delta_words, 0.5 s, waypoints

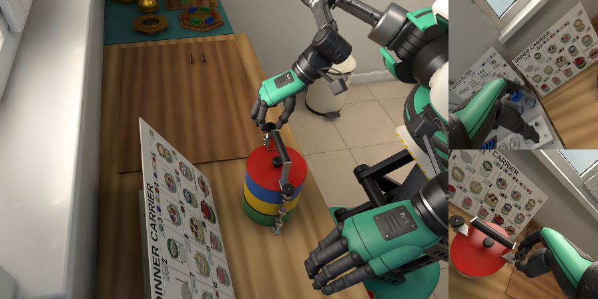R 126 587 614, -1 100 -1, -99 -1 -17, 19, tips 15 30 124, 24 64 126, 6 64 125, -10 43 56, -22 42 51. L 195 487 232, 0 100 0, 98 0 18, 96, tips 15 12 123, 21 -106 124, 4 -106 125, -13 -107 122, -28 -104 102. Base. Camera 802, 2 74 67, 100 -2 0

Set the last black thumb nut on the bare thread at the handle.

R left 2 down 12 away 4 tipaway 0 close 15t502515496i499491498m500495498r500500500l500500500 L right 0 B500500500
